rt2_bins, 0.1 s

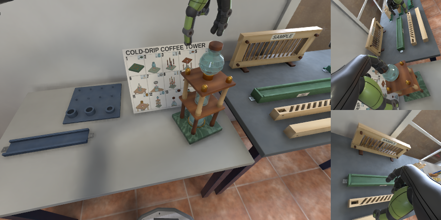R 522 -479 1094, -1 0 -100, 94 -35 -1, 47, tips 15 4 124, 15 89 125, 6 44 74, -10 40 66, -21 39 59. L 446 -76 1165, 1 -1 -100, -61 79 -1, 71, tips 15 -4 124, 24 -90 125, 6 -90 125, -10 -40 66, -21 -39 60. Base. Camera 101 -1 1304, 66 2 -75, 2 -100 0

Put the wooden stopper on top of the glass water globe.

1 128 128 128 128 128 128 130 128 128 128 128 128 128 128 128 128 128 128 128 128 128 128 128 128 128 128 128 128 65 128 128 128 128 128 128 128 128 128 128 128 128 128 128 128 128 128 128
